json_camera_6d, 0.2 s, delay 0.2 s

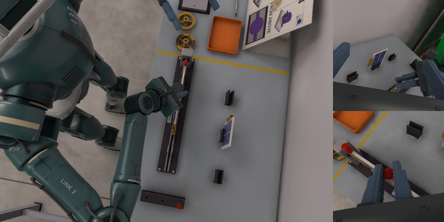R 48 -65 900, 58 -24 78, 57 80 -17, 14. L 78 -250 732, 49 86 10, -83 50 -23, 110. Base. Camera 1070, 0 -22 -98
{"right": {"position": [0.048, -0.065, 0.900], "rotation": [0.585, -0.543, -0.602, 0.568, 0.805, -0.174], "gripper": 0.014}, "left": {"position": [0.078, -0.250, 0.732], "rotation": [0.249, -0.025, -0.968, -0.833, 0.503, -0.228], "gripper": 0.110}, "base": [0.000, 0.000, 0.000]}

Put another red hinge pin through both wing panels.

{"right": {"position": [0.047, -0.056, 0.937], "rotation": [0.585, -0.543, -0.602, 0.567, 0.805, -0.175], "gripper": 0.000}, "left": {"position": [0.078, -0.250, 0.732], "rotation": [0.248, -0.025, -0.968, -0.834, 0.503, -0.227], "gripper": 0.110}, "base": [0.000, 0.000, 0.000]}
